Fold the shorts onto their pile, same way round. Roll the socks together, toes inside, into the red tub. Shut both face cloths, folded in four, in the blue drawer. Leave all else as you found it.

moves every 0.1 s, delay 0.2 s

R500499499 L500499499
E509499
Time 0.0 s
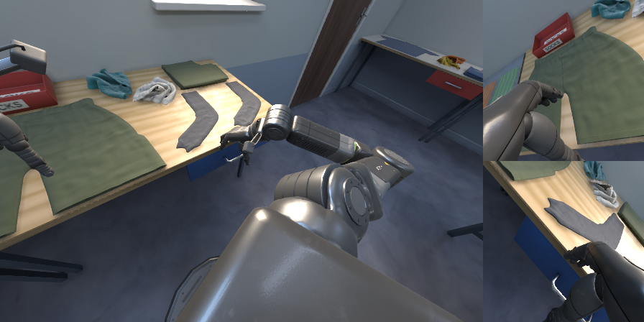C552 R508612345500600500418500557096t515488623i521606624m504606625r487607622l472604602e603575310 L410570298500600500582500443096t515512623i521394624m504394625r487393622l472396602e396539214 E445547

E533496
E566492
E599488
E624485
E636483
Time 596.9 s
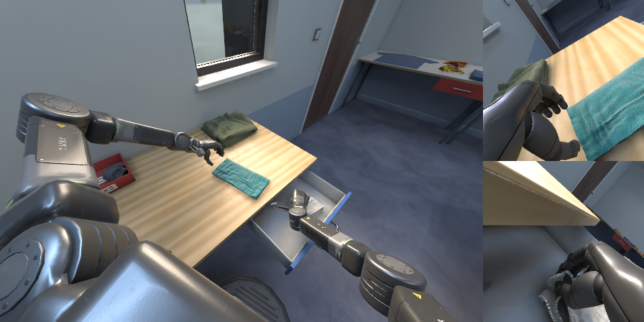C546 R568687359515592536536461585000t517545622i522560625m504559624r487555622l473557609e579608261 L469638387521598505437517424052t515487624i521420625m504420625r487420621l473417609e402547322 E528545

R502498497489500505500t500510496i499490497m500497499
R502498497492500504500t500505498i500492498m500498499r500501500l500501500
R501498497494500503500t499496501i500497499m501500500r500504500l500504500
R500499497496500502500t498488502i500502500m500504501r500509500l500508500
R499498497496500502500t498490502i500500499m500502501r500505500l500505500
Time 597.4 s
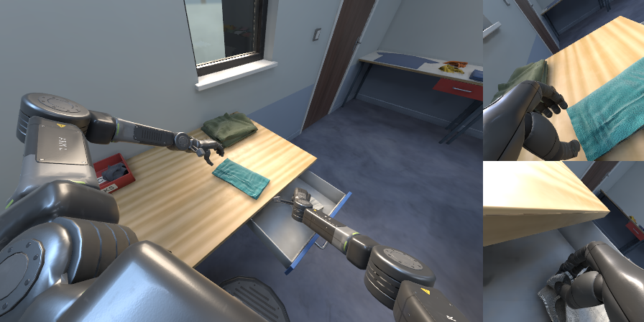C546 R569687358509597521538477590001t517543622i521561626m504559625r487555622l473557609e581604264 L469639387521598505437517424052t515487624i521420625m504420625r487420621l473417609e402547322 E528545

R499499496496500502500t499485501i500506500m499506500r500508500l500508500
R499498496496500502500t500495500i500502500m500501500r500502500l500502500
R499499496497500501500t500493500i500507500m500506500r500507500l500507500
R499499496t500499500i500502500m500502500r500502500l500502500
R499499496499500500500t500494500i500507500m500508500r500507500l500507500
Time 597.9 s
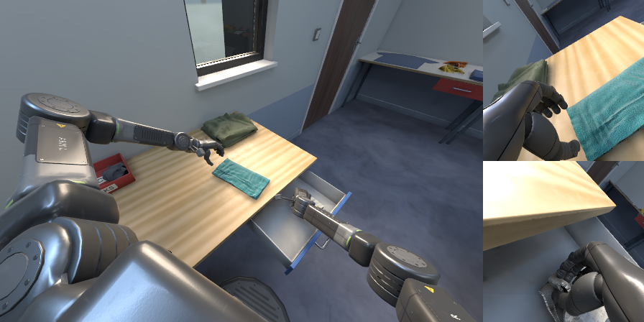C546 R568687356505599513539486591021t515528624i521564625m504564625r487565621l473567609e583602264 L469638387521598505437517424052t515487624i521420625m504420625r487420621l473417609e402547322 E528545

R499499496t500498500i500502500m500502500r500502500l500502500
R499499496499500501500t500493500i500507500m500507500r500507500l500507500
R499499496t500498500i500502500m500502500r500502500l500502500
R499496496499500500500t500493500i500507500m500507500r500507500l500507500
R500493496t500492500i500508500m500508500r500508500l500507500
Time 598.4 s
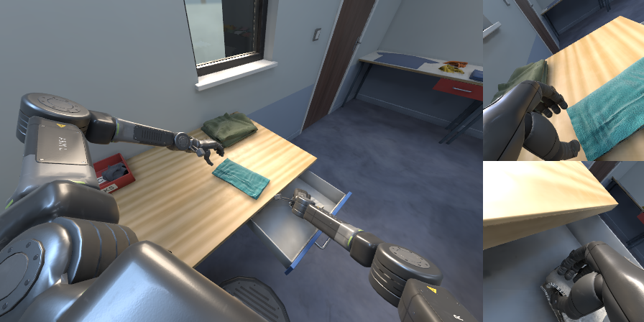C546 R568687355504599511539488591031t515524624i521570625m504570625r487571622l473573609e583602264 L469638387521598505437517424052t515487624i521420625m504420625r487420621l473417609e402547322 E528545

R500489497t500492500e509493501
R501486497l500504500e511491501
R500484497
R501484496t500498500i500501500m500501500r500501500l500502500
R500483495503501499500t500497500i500503500m500503500r500503500l500503500
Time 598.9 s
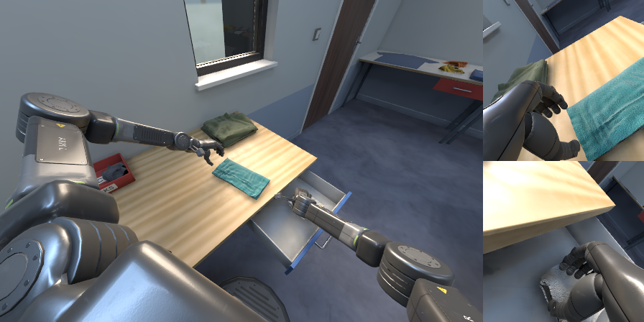C546 R567683354505599510539489592051t515514624i521580625m504580625r487580622l473582609e587600264 L469638387521598505437517424052t515487624i521420625m504420625r487420621l473417609e402547322 E528545

R501483493505502498500
R501483490506503498500
R501482488506503498500
R501480487506503498500
R501481488505503498500e511496493
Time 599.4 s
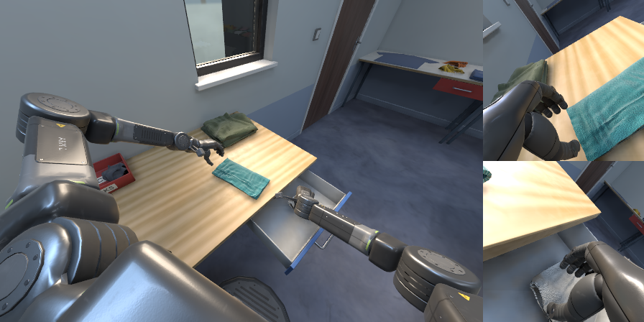C546 R568675351507599516541483590057t515511624i521583625m504583625r487583622l473586609e594598261 L469638387521598505437517424052t515487624i521420625m504420625r487420621l473417609e402547322 E528545

R501487491503502498500e507496497
R501494496501501499500
hold
hold
R500499499
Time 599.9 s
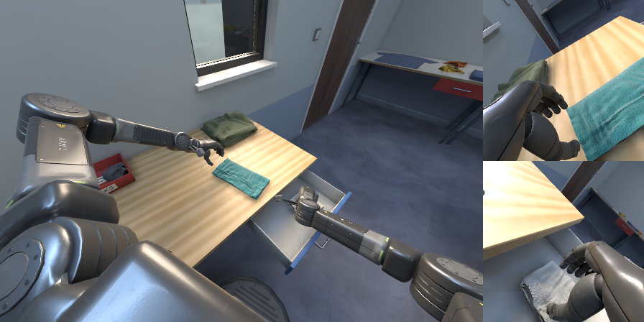C546 R568668347511597522544475587057t515511624i521583625m504583625r487583622l473586609e598597258 L469638387521598505437517424052t515487624i521420625m504420625r487420621l473417609e402547322 E528545

hold
hold
R500500498
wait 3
R498486497500497500500t500497500i500503500m500503500r500503500l500502500
R496473496499494500500
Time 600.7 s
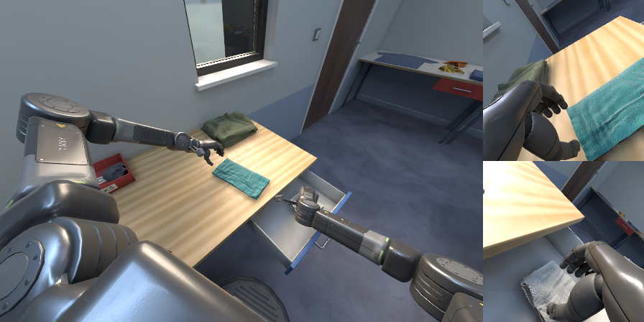C546 R568668347511597522544476587057t515511624i521583625m504583625r487583622l473586609e598597257 L469638387521598505437517424052t515487624i521420625m504420625r487420621l473417609e402547322 E528545

R495465496499492500500i500502500l500502500e517480499
R495468495499492501500e516479500
R494471495499492501500
R493474495499492501500
R493478495499492501500
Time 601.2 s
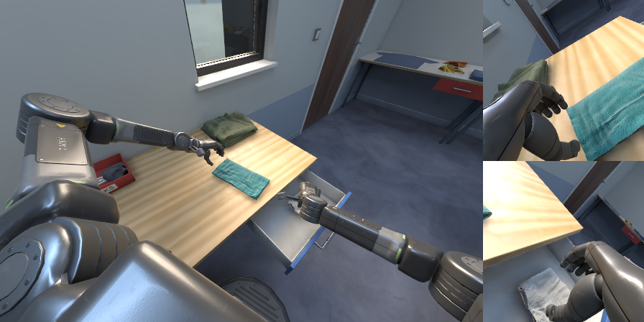C546 R566657346509597522535477591062t515508624i521585625m504586625r487586622l473588609e604591257 L469638387521598505437517424052t515487624i521420625m504420625r487420621l473417609e402547322 E528545

R493481495499491500500t500498500i500502500m500502500r500502500l500502500
R492485496498488500500t500492500i500508500m500508500r500508500l500507498
R490488497497485500500
R489490499497483500500e505482504
R486490501498483500500e503482506
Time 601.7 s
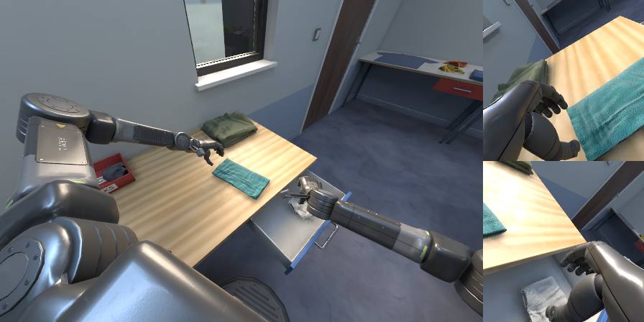C546 R562647344505598520520479596067t515506624i521588625m504588625r487589622l473591609e610584256 L469638387521598505437517424052t515487624i521420625m504420625r487420621l473417609e402547322 E528545

R485490503498483500500e501481508
R483491503498482500500
R482492504497482500500
R481494505497482500500
R481494506498483500500
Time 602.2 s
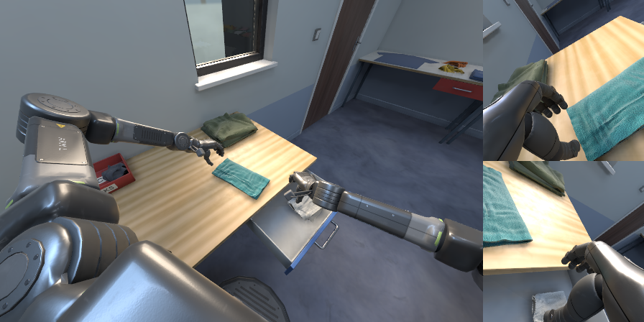C546 R554642345499599517490483598078t515500624i521593625m504593625r487594622l473595607e611575259 L469638387521598505437517424052t515487624i521420625m504420625r487420621l473417609e402547322 E528545

R481495506498483500500
R482496505498482499500
R482497505498482499500
R484499505498484499500
R484501506498484499500e481493516
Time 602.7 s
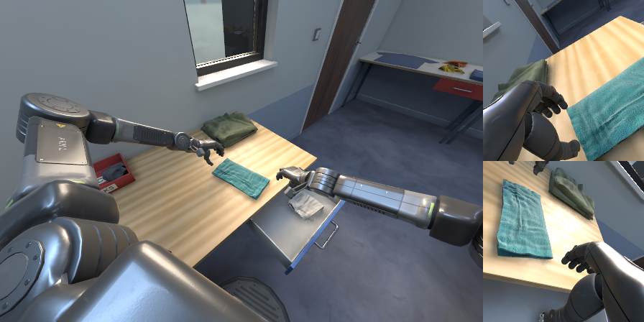C546 R544640348496599511460488591078t515500624i521593625m504594625r487594622l473595607e606565267 L469638387521598505437517424052t515487624i521420625m504420625r487420621l473417609e402547322 E528545

R484504506498484499500
R483507506498484499500
R484509507499484499500
R484512506499484499500
R484514507499484499500
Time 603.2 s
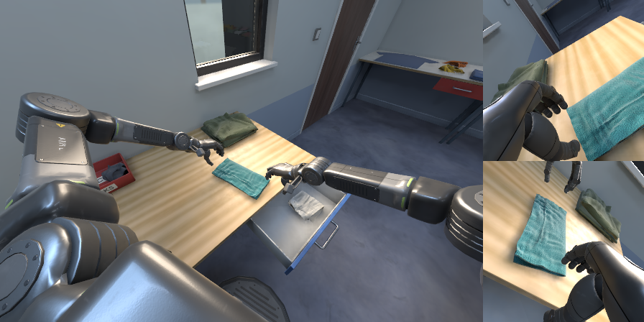C546 R536642351496600506435492576078t515500624i521593625m504594625r487594622l473595607e597563274 L469638387521598505437517424052t515487624i521420625m504420625r487420621l473417609e402547322 E528545

R484513506499485498500
R490509503500490499500
hold
R501499499
R501498499500500500500
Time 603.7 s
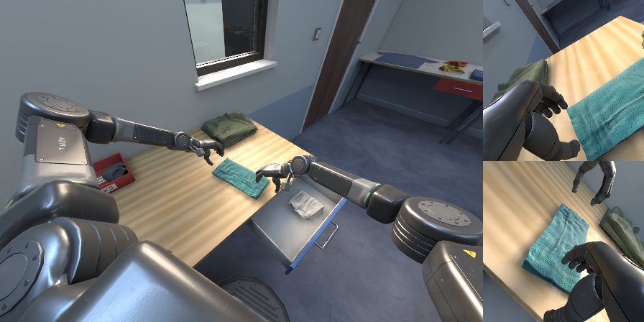C546 R528648355496600503418496558078t515500624i521593625m504594625r487594622l473595607e586576277 L469638387521598505437517424052t515487624i521420625m504420625r487420621l473417609e402547322 E528545

hold
hold
R500504498
R500508498
R500510498
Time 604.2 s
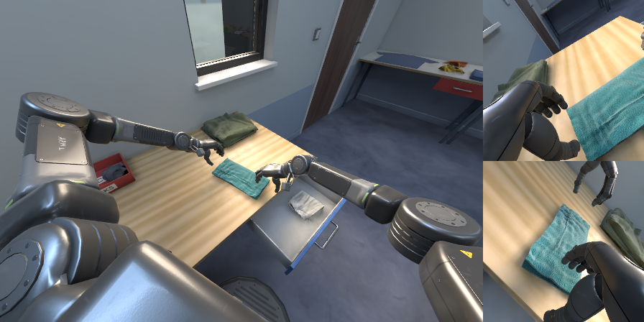C546 R528648355496600503418495557078t515500624i521593625m504594625r487594622l473595607e586577277 L469638387521598505437517424052t515487624i521420625m504420625r487420621l473417609e402547322 E528545

R501509499500500499500
R501509499
R501508499
R500506499
R500504499t500501500i500499500r500498500l500498501
